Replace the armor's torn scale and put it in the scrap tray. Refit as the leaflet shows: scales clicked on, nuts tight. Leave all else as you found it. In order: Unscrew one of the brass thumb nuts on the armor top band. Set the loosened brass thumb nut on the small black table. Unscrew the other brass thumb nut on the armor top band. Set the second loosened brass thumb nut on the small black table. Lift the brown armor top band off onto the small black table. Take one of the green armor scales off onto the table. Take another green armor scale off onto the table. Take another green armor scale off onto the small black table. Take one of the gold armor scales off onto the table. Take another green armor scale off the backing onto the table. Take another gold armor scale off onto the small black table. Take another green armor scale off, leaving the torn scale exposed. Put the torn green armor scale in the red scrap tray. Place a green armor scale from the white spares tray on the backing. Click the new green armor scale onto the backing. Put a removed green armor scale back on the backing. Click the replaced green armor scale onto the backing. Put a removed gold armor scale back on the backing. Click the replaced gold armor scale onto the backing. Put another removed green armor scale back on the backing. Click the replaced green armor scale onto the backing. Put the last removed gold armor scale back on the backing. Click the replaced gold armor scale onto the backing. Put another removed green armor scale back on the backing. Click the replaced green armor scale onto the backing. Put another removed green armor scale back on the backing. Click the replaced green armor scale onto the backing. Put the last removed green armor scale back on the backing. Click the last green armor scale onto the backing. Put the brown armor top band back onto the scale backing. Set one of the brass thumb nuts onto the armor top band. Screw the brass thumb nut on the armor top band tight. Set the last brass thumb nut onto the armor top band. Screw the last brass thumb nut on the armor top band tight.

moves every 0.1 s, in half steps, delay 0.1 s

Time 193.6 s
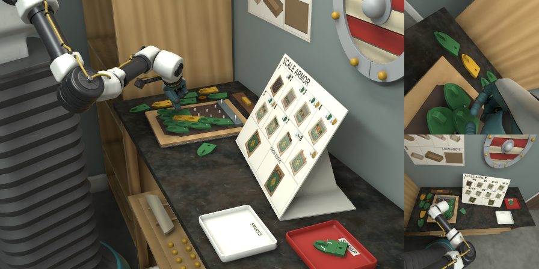C526 R470676660526597505475502597002t517534606i519560608m506543571r490542561l478539556e414622575

R538502494470504492500m500500502r500500502
R536508492470504492500
R526514494476504494500r500500502l500501501
R512518498
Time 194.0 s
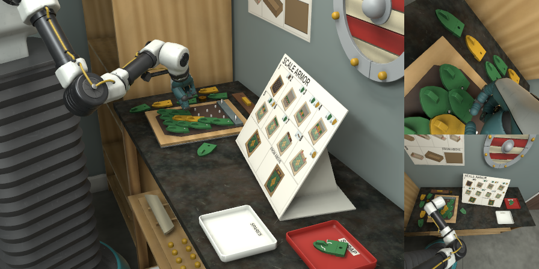C526 R478677658530594485479522595002t517534606i519560608m506543574r490542564l479538559e414630587

R502518500496500498500r500499501
R498514500r500499501
R496512500i499500500
R498516500i499501501r500499501
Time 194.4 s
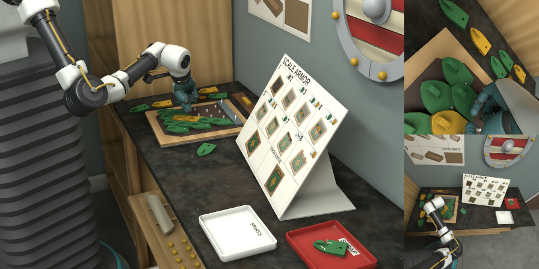C526 R479680658532593483479525595002t517534606i519558607m506543574r490541565l479539559e412634592

R498518498
R498520496i499503503
Ri499504503
Ri498505504
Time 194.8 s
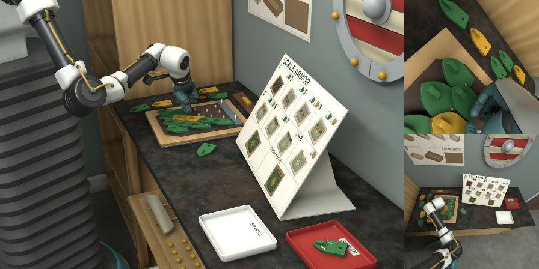C526 R478680658532593484479524595001t517534606i519556605m506543574r490540566l479539559e412634592

R500512494i498506504
R498500496i498507505
R498484496
R498468500i498506504
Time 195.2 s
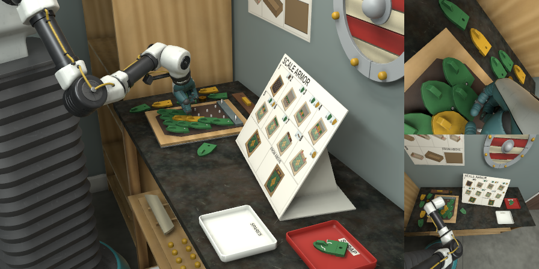C526 R478680658531594483479524595002t517534606i518559608m506543574r490540566l479539559e412633592

R500464502i499502501
R498476502i500498498
Ri501496497
R498496502
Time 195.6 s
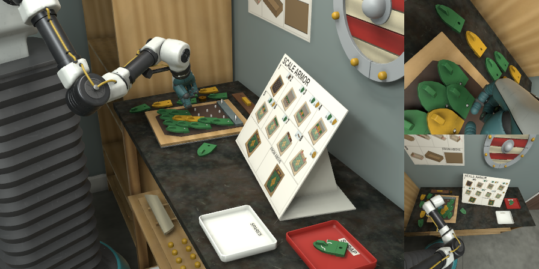C526 R478675657531593482479525595003t517534606i518562609m506543574r490540566l479539559e414631590

hold
hold
R498498502
R490492506502498498500
R476482512504494498500
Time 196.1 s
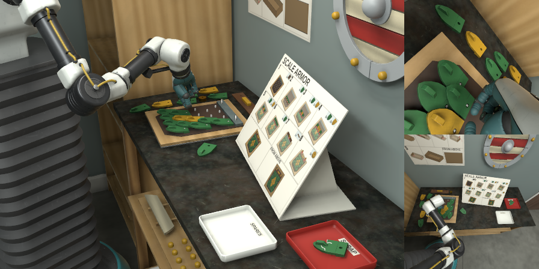C526 R478675658532593483479525595003t517534606i518560608m506543574r490540566l479539559e414631590

R454480524510488496500
R428488540516482494500
R408500550520478492500
R402506552522476492500
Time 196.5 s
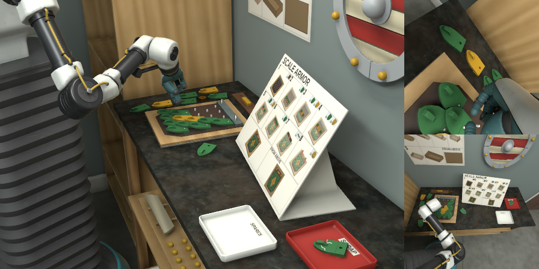C526 R468672664536593493471518594003t517534606i518560608m506543574r490540566l479539559e410633587

R400510554524474492500
R402514554524474494500
R402518554524476496500
R408520552522476496500
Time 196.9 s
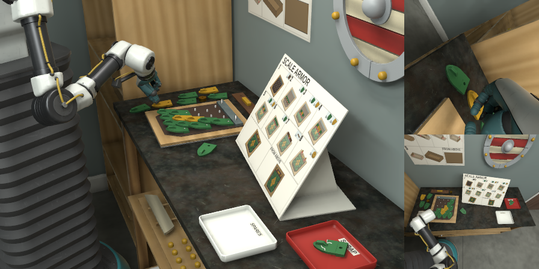C526 R448675675540590515455505589003t517534606i518560608m506543574r490540566l479539559e390640591

R418522548520480498500
R438524536516484500500
R462520522510490500500
R484510510
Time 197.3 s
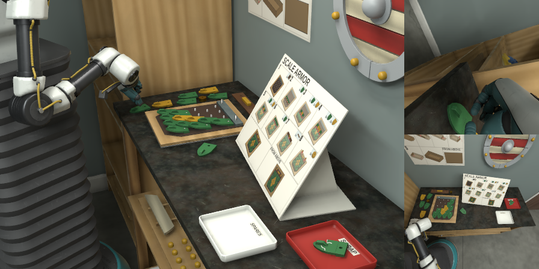C526 R433680684539587532444495583003t517534606i518560608m506543574r490540566l479539559e372644599

hold
hold
R498508504
R498518506500498502500
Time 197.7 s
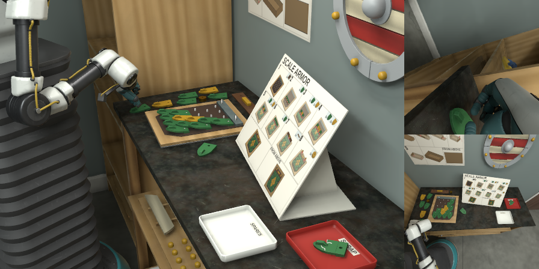C526 R432681684538586533443494582003t517534606i518560608m506543574r490540566l479539559e369644600

R498522506
R500518504
R500512502
R500508502
